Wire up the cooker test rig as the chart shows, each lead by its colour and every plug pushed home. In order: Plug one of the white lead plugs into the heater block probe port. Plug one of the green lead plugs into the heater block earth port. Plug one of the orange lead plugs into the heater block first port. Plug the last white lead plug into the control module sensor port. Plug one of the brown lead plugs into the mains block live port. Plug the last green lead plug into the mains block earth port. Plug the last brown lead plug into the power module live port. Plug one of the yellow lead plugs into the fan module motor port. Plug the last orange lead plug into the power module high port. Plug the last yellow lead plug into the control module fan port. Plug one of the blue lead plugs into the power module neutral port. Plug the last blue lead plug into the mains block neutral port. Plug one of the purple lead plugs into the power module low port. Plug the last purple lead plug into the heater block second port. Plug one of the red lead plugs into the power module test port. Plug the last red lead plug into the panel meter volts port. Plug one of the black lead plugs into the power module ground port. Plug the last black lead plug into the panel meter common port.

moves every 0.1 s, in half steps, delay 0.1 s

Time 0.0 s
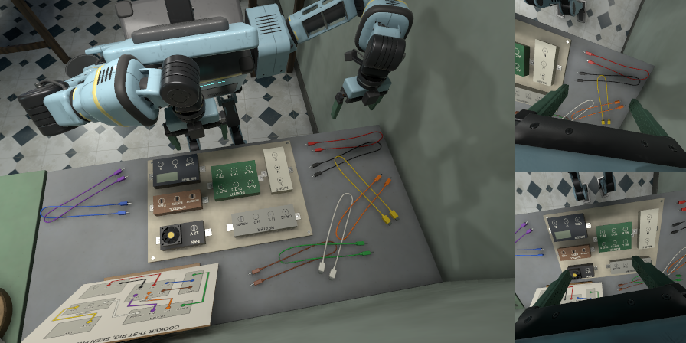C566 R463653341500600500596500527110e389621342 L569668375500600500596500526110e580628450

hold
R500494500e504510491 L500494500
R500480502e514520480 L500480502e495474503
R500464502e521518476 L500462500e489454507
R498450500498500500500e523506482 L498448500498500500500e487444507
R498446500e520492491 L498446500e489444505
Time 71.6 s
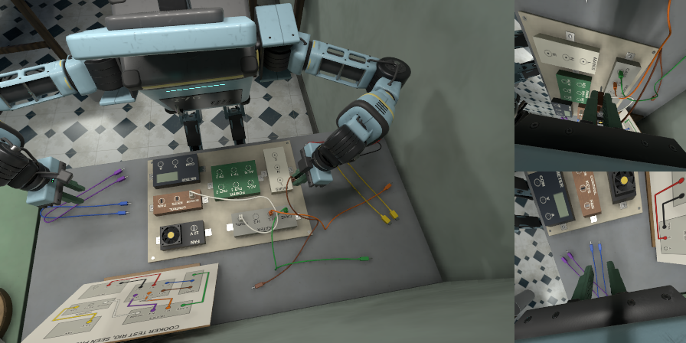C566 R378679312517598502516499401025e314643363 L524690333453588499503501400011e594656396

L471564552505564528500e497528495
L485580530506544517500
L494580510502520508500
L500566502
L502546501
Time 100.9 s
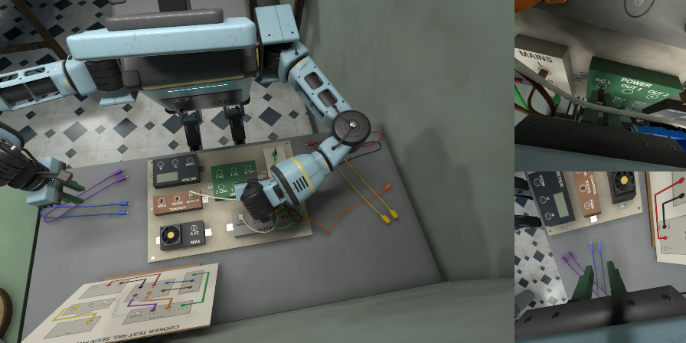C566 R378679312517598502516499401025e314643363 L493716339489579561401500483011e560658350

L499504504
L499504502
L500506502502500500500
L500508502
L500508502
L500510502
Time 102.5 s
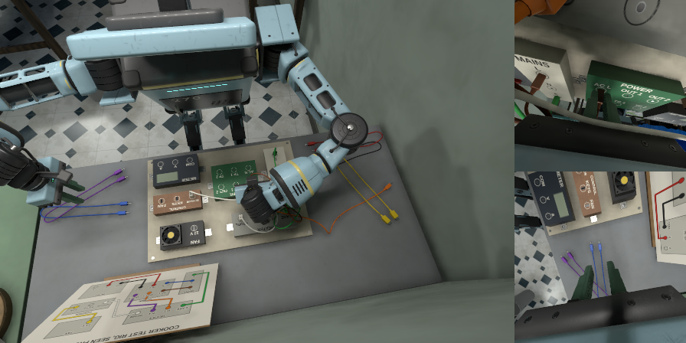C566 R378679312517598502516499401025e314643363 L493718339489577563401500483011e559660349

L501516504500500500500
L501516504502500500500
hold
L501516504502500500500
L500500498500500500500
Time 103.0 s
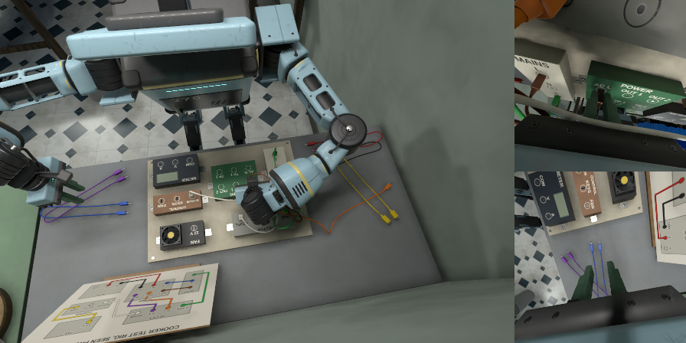C566 R378679312517598502516499401025e314643363 L493718339489576565401500483011e559660349

hold
hold
hold
hold
L500500500500500500514
hold
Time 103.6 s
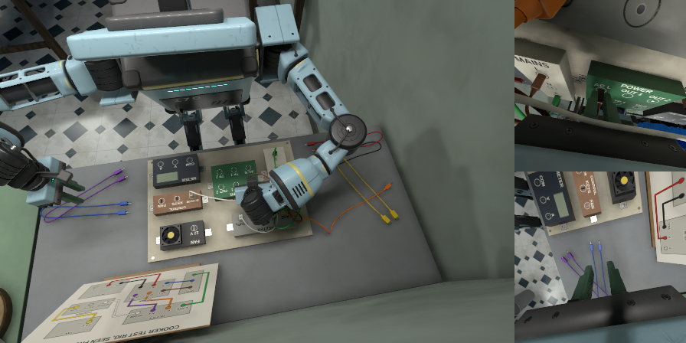C566 R378679312517598502516499401025e314643363 L493718339489576565401500484011e559660349

hold
hold
L501496498
L501480496
L501456494
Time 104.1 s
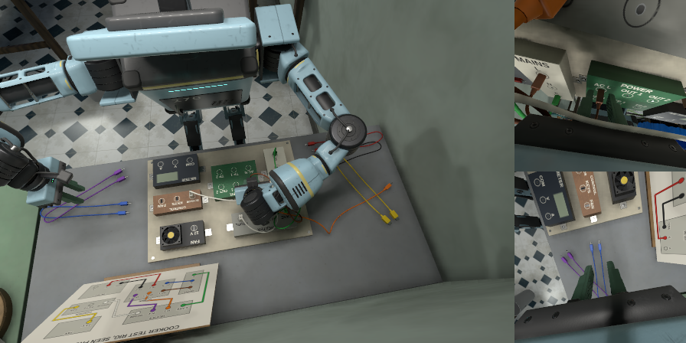C566 R378679312517598502516499401025e314643363 L493717339489575565401500484025e559660349

L500424492e504458499
L502400489498498500500e504444499
L502392489494498499500e507440504
L512402491487498497521e515442513
L544430485478496495500e538450532
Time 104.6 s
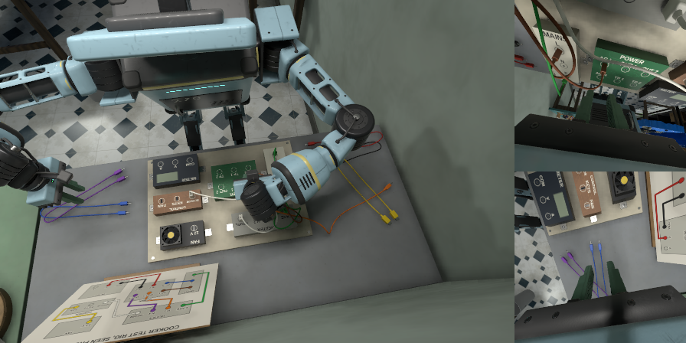C566 R378679312517598502516499401025e314643363 L494694336489578562402500483025e561646350

L577462479470494495500e559466550
L599484476466492494500e568478562
L609498476465492492500e570490570
L611502474463492490500e565492573
L609504474462492488500e561494576
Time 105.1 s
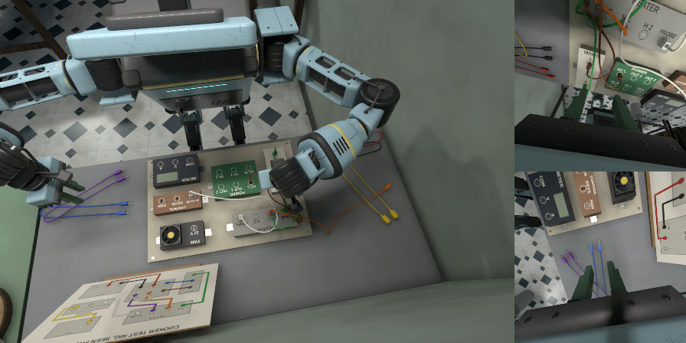C566 R378679312517598502516499401025e314643363 L517687331491593535403500476046e578640367

L608502472460492487500e556500579
L610506472458492487500e550506581
L610510472458490487500
L611514474457490485500
L609524474459490483500
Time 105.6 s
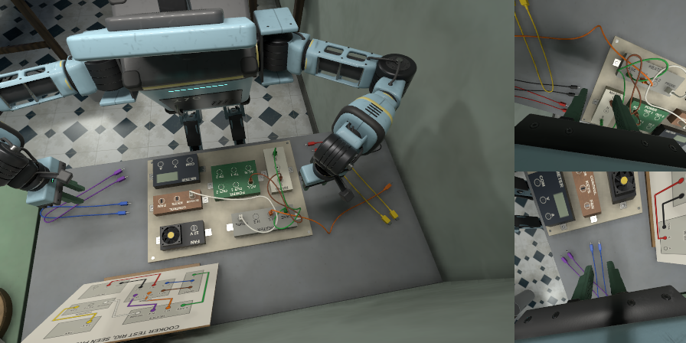C566 R378679312517598502516499401025e314643363 L546688323500600497405499468046e591643389

L607530474459492483500
L605536475459492483500
L603540475459492483500
L601542476461492483500
L601544476461490483500
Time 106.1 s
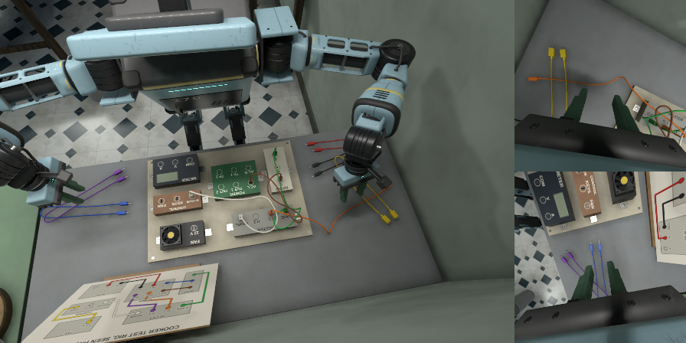C566 R378679312517598502516499401025e314643363 L575697316517591461408500460046e597650409

L602544478463490482500
L600544480465492484500
L598550479467494483500
L588558481470494485500
L567566486474494488500
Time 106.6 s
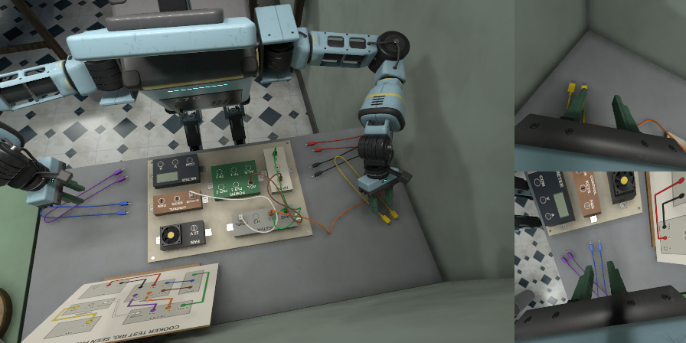C566 R378679312517598502516499401025e314643363 L602709310534570437412500453046e597654419

L545568491482496492500
L521560495491498496500e500510482
L506544499e499504480
L500522498
hold
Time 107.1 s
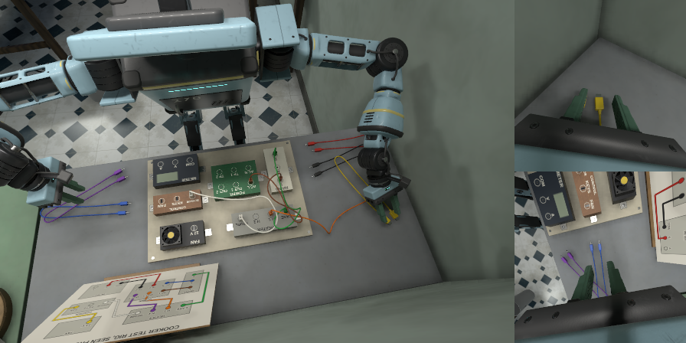C566 R378679312517598502516499401025e314643363 L610724309539561431413500451046e597656415

hold
hold
L500502500500498500479
L500504498500492500500
L498506499500486500500
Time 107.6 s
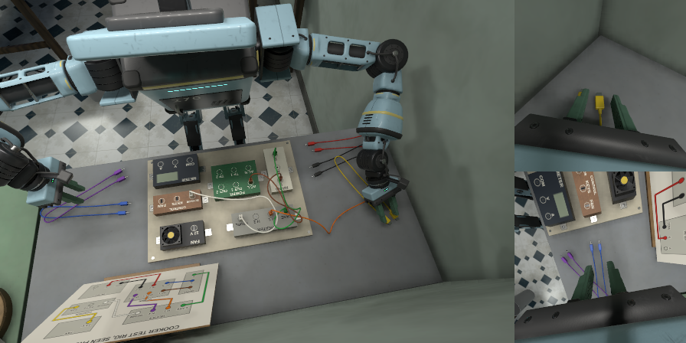C566 R378679312517598502516499401025e314643363 L610724308541561432414500448026e597657414

L497508497500484500500
L497508497500482500500
L498508499500480498500
L498510500500482498500
L500512500500488500500
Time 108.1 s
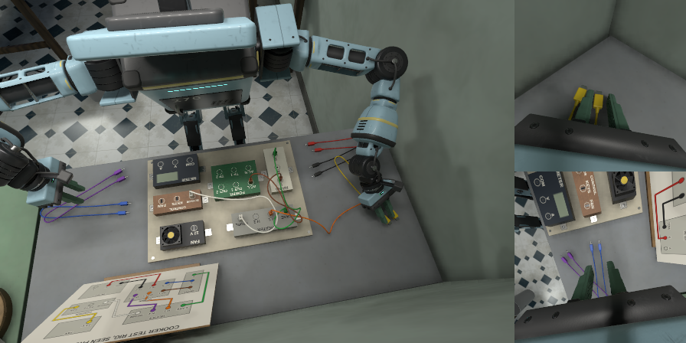C566 R378679312517598502516499401025e314643363 L609727308552561440424500435025e596658408

L500512500500492500500
L500510500
L500510500500498500500
L500510502
L500510500
